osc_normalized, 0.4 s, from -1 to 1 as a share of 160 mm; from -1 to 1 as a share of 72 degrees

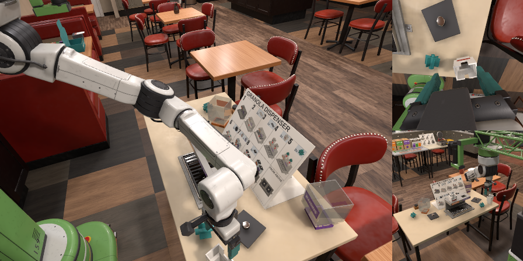R 713 -408 910, 0 0 -100, 30 -95 0, 88. Base. Camera 608 -689 1549, 18 75 -63, 95 -30 -9

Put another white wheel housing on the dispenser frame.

[-0.081, -0.147, -0.108, 0.006, -0.002, 0.016, -0.88, 0.000, 0.000, 0.000]
